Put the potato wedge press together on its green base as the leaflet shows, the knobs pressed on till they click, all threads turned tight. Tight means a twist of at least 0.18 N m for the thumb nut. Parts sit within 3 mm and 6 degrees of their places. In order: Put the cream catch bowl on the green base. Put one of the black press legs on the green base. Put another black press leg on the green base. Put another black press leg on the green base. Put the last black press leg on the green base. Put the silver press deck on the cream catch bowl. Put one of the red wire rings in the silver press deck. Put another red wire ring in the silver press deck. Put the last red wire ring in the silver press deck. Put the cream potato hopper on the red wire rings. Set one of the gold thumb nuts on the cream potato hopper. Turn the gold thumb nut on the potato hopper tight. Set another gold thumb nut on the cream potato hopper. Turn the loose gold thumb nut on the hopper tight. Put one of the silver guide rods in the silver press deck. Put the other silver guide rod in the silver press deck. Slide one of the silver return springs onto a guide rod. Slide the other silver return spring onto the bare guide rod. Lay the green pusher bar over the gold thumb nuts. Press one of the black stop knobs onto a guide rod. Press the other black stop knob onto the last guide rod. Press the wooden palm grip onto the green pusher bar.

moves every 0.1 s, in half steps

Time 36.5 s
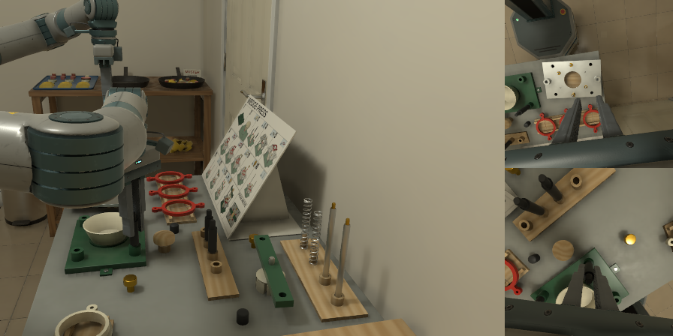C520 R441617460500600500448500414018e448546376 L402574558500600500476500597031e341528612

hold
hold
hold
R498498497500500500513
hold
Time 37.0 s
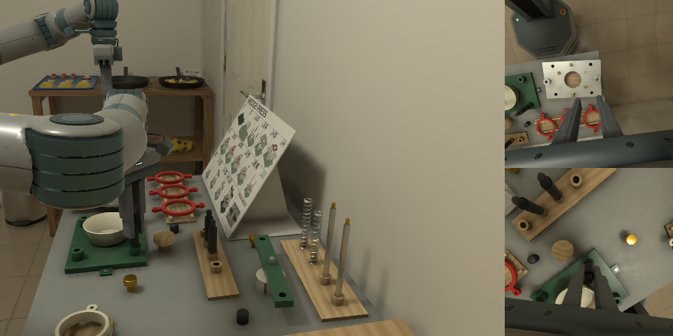C520 R441618460500600500448500414019e448546376 L402574558500600500476500597031e341528612

hold
hold
R499494498
R499476498
R499452498
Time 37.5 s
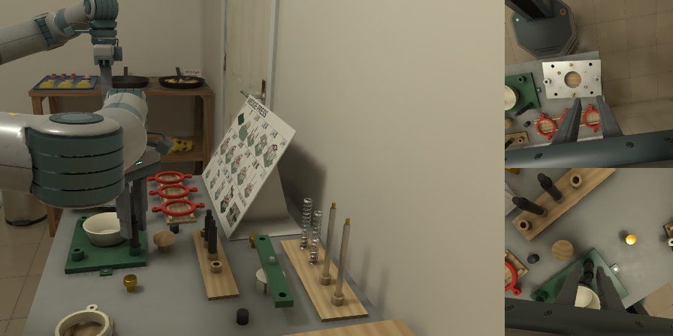C520 R441617460500600500448500414031e448546376 L402574558500600500476500597031e341528612

R499434498
R504426499
R536432509
R572444523500498500503
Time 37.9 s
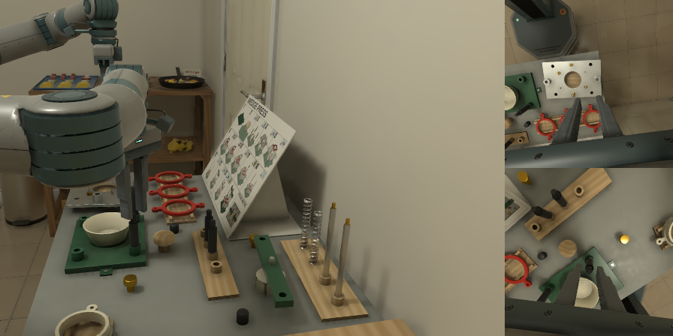C520 R443605461500600500448500415031e448539376 L402574558500600500476500597031e341528612

R605464537
R625484540
R630500541e506502561
R625512540e505504567
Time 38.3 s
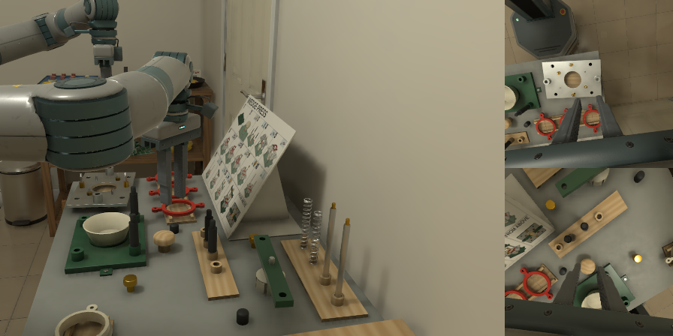C520 R461600467499600500449499414034e449537384 L402574558500600500476500597031e341528612

R601520530
R571526522
R538520510
hold
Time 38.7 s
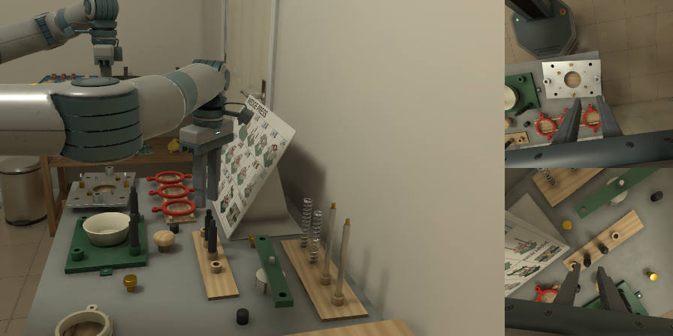C520 R479604473499600500449499414034e450538393 L402575558500600500476500597031e340527612

R503502498
hold
hold
R499498498
hold
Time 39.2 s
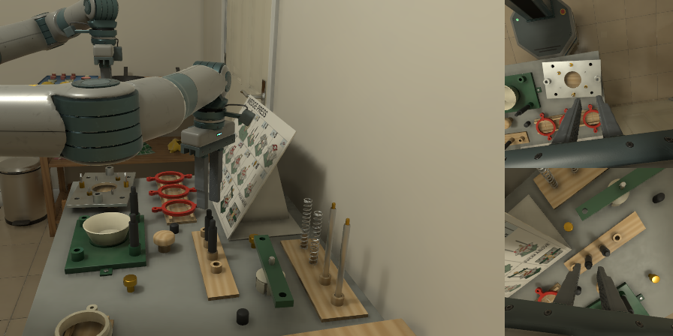C520 R479605473500600500449500414034e450539393 L402574558500600500476500597031e340527612

R499508498
R499524498502500499500
R499546498
R502560499
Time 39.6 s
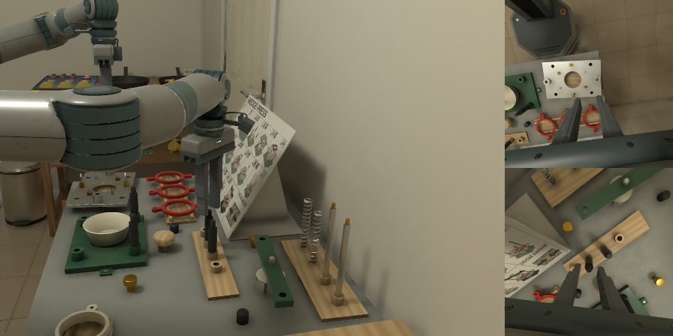C520 R479610473500600500449500414034e450541393 L402574558500600500476500597031e340527612

R499562498
R499554498
R499536498
R498518497
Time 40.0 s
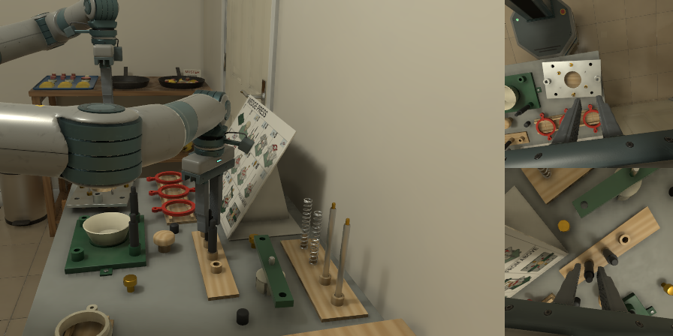C520 R479620473500600500449500414034e450547393 L402574558500600500476500597031e340527612

hold
hold
R499498498500500500476
hold
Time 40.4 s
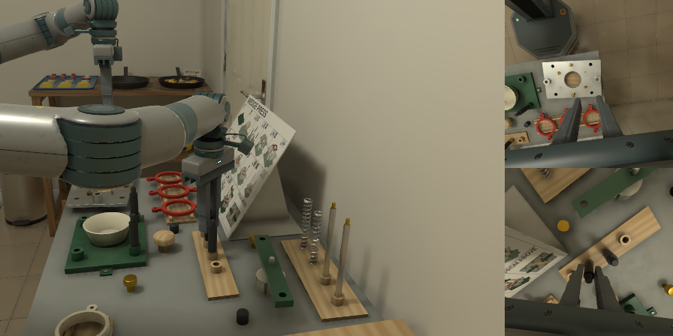C520 R479620473500600500449500414022e450547393 L402574558500600500476500597031e340527612

hold
hold
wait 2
R499476498
R495452496
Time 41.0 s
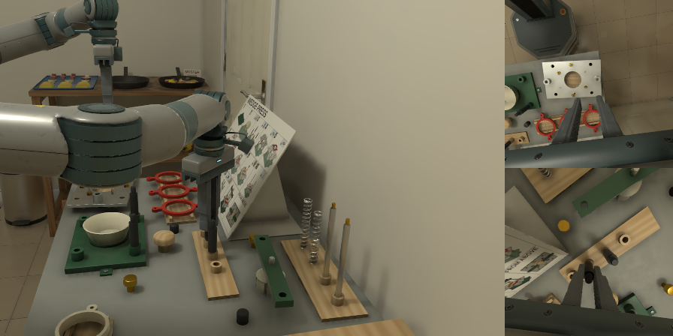C520 R480618473500600500449500414018e450547393 L402574558500600500476500597031e340527612

R483424493
R465410488
R438406480
R413408473
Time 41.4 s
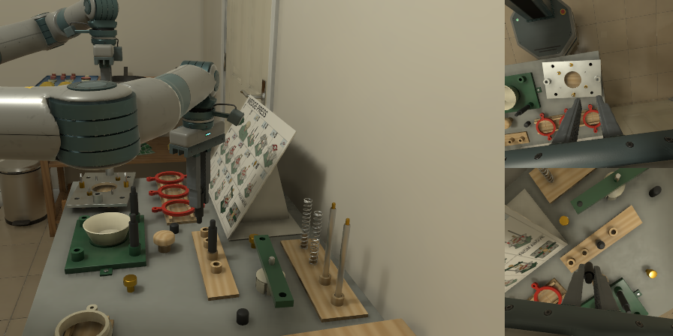C520 R474605472501600500449501414018e450539389 L402574558500600500476500597031e340527612

R394418466
R385428463
R378440460e492462460
R372450459e491464462
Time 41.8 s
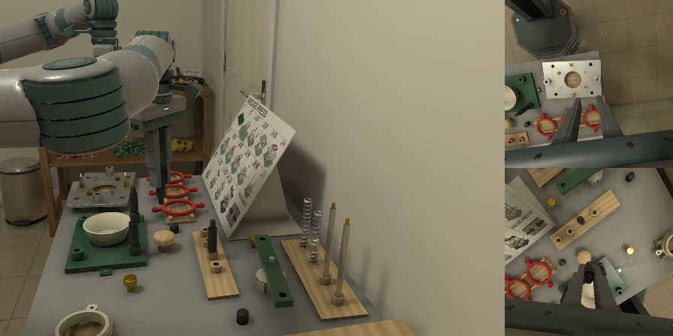C520 R452590465501600501449501414018e449531381 L402574558500600500476500597031e340527612

R367464458
R367476458
R367498458
R371522460
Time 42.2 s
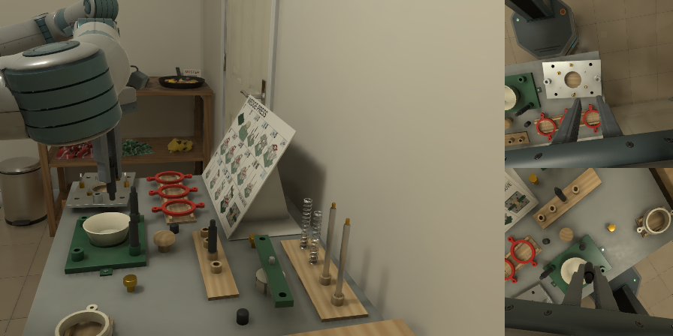C520 R428587458502600500449501414018e447526376 L402574558500600500476500597031e341528612

R386558465e505528497
R409584470e506546505
R440596480e508560504
R468592488e505562507
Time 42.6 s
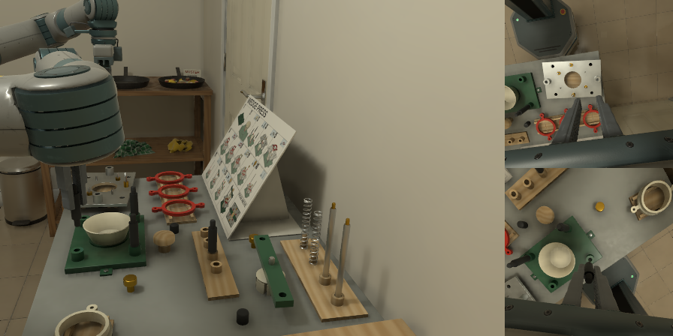C520 R414602454501600500449500414018e448533376 L402574558500600500476500597031e341528612

R487576495e504556499
R495558496
R497534499
hold
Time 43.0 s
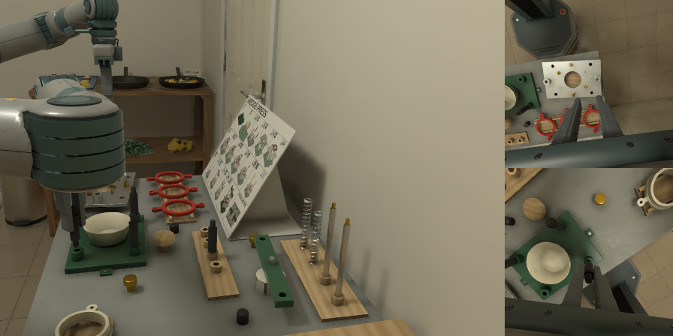C520 R413612453500600500449500414018e449541377 L402574558500600500476500597031e341527612

hold
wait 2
R498500497
R498502497
R498506497
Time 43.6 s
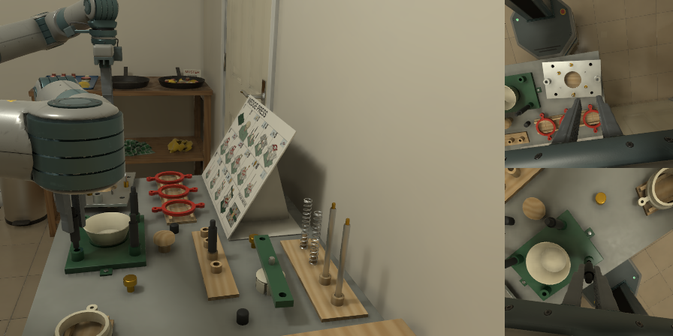C520 R413612453500600500449500414018e449542377 L402574558500600500476500597031e340527612

R498508497
R498510497
R499510498
R499510498
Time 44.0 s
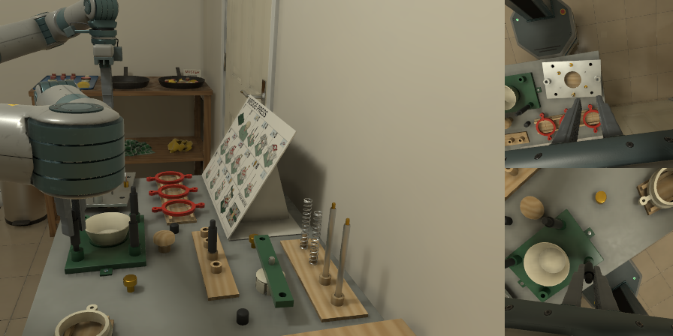C520 R413614453500600500449500414018e449543377 L402574558500600500476500597031e340527612

R499510498
R499510498
R499510498
R498510497
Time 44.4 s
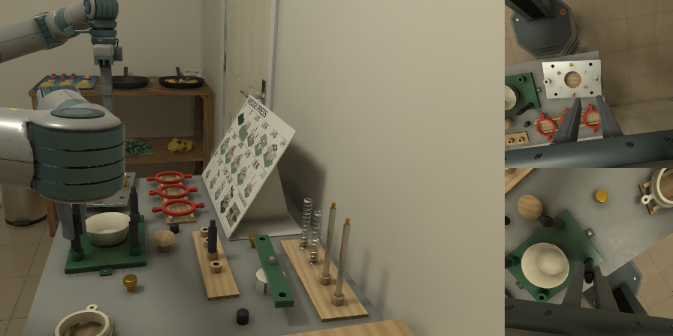C520 R413616453500600500449500414018e449545377 L402574558500600500476500597031e340527612

R498510497
R498508497
hold
R499502498500502500500
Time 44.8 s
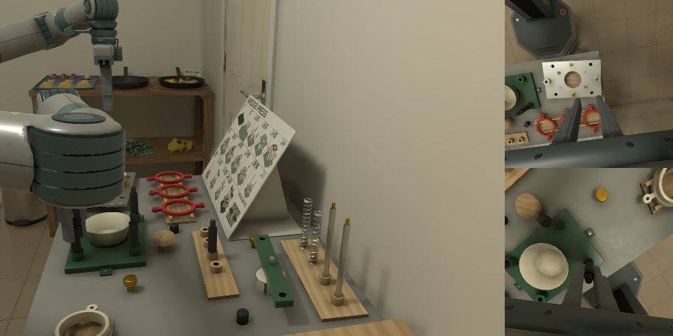C520 R413618453500600500449500414018e448546376 L402574558500600500476500597031e340527612

hold
hold
hold
R498498497500500500513
hold
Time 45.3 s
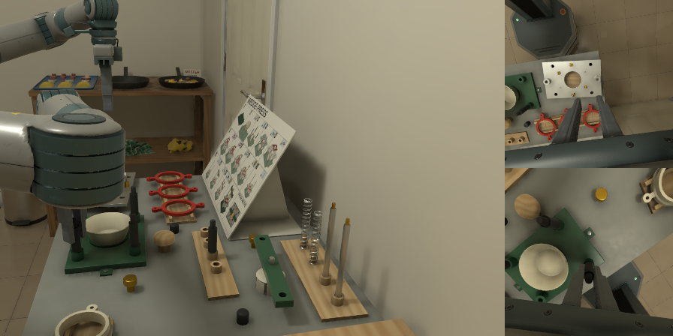C520 R413618453500600500448500414025e448546377 L402574558500600500476500597031e340527612

hold
R499498498
R499486498
R499464498
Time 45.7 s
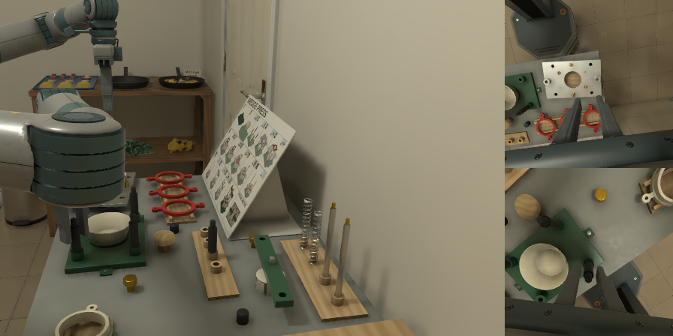C520 R413617453500600500448500414031e448546377 L402574558500600500476500597031e340527612

R499440498
R502426499
R524428500
R564440505
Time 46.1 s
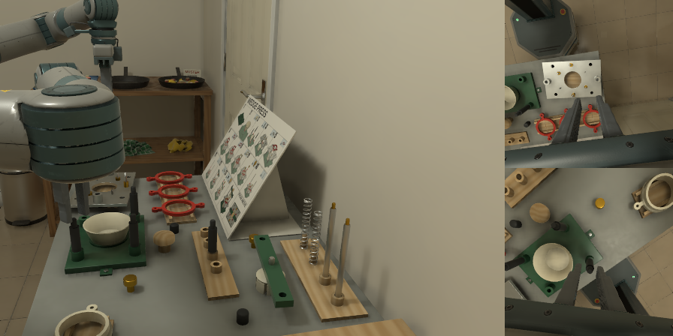C520 R414606454501600500448500414031e448538376 L402574558500600500476500597031e340527612

R603458509e494474470
R630476512e495486472
R644488515502500499503
R648496514
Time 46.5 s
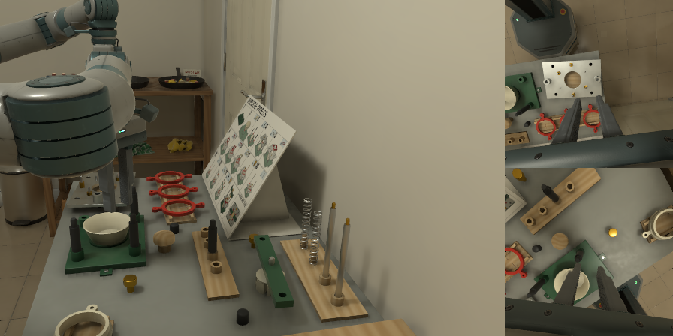C520 R439600456499600500448500414034e447535372 L402574558500600500476500597031e341527612

R648500514
R648504514
R646508514499498498500
R643512513
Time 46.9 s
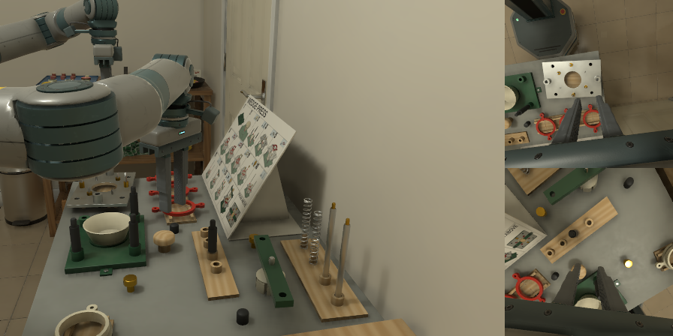C520 R465601459499600500449499414034e448537375 L402574558500600500476500597031e340527612

R624518511
R598522508
R561520504
R530512501
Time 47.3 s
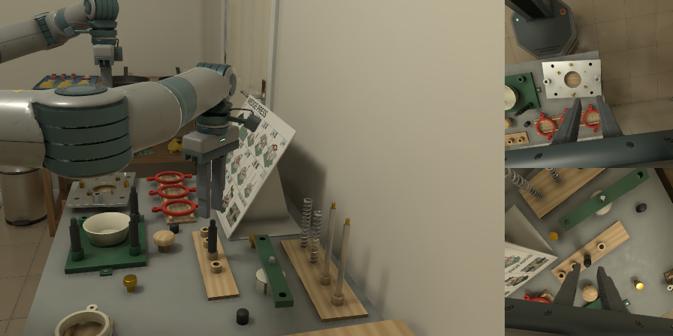C520 R481604461499600500449499414034e449539382 L402574558500600500476500597031e340527612

hold
hold
hold
hold
hold
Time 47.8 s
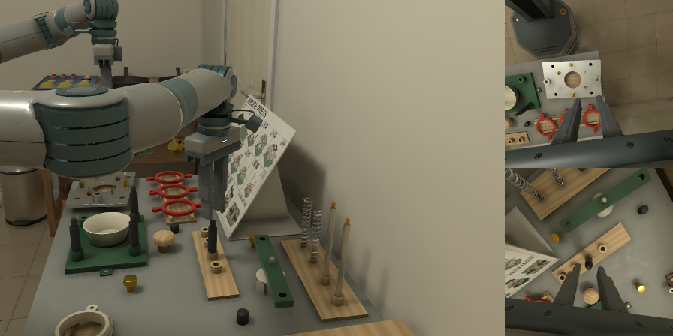C520 R482605461500600500449500414034e449539382 L402574558500600500476500597031e340527612

R499518498
R499536498501502497500
R497556499e501528504
R497564499e501528504
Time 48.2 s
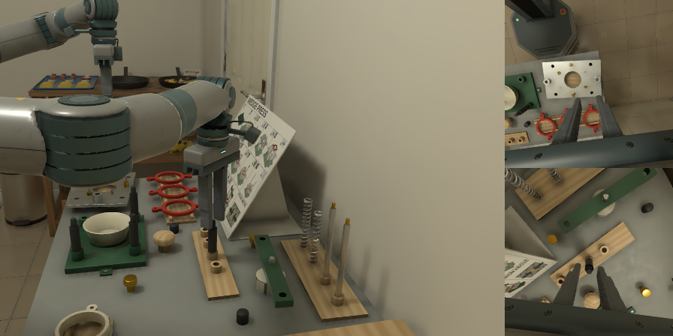C520 R482612461501600500448500414034e449542382 L402574558500600500476500597031e340527612

R498560497e499530503
R498548497
R499526498
hold
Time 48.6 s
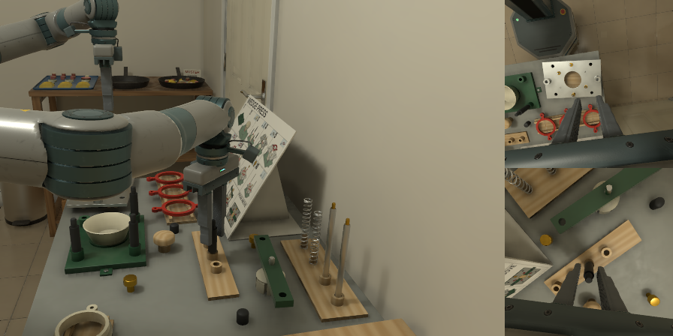C520 R482620461501600500448501414034e449546382 L402574558500600500476500597031e340527612

hold
R499498498500500500476
hold
hold
hold
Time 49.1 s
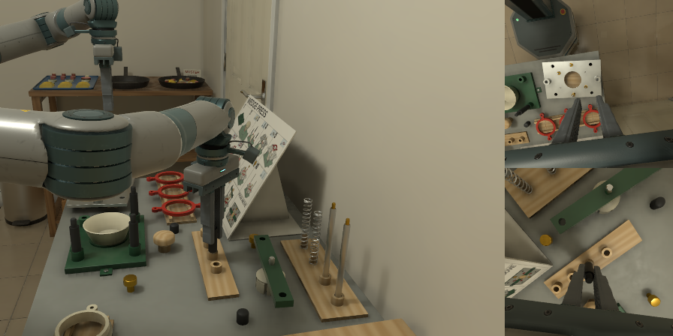C520 R482620461501600500448500414018e449547382 L402574558500600500476500597031e340527612

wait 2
R498476497
R496452498
R483424504
R464412511
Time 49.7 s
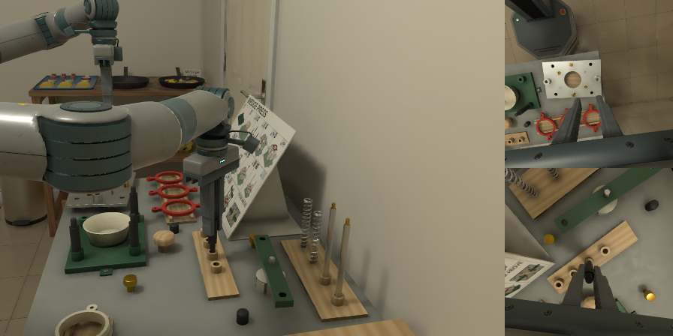C520 R482613461501600500448501414018e449543382 L402574558500600500476500597031e340527612

R431414523
R403426533
R380446541
R371462543
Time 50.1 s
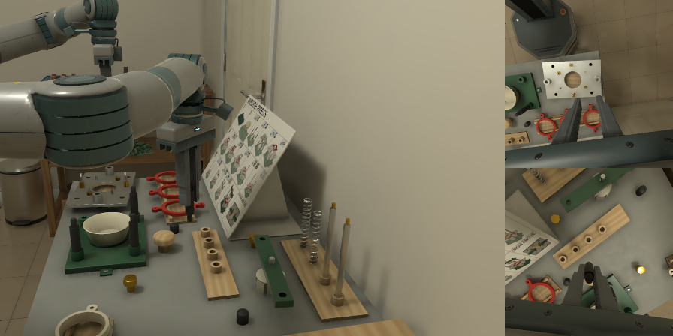C520 R470601466502600500448501414018e449535383 L402574558500600500476500597031e340527612

R367476543
R366486546
R365494547e501490558
R363500548e499490566
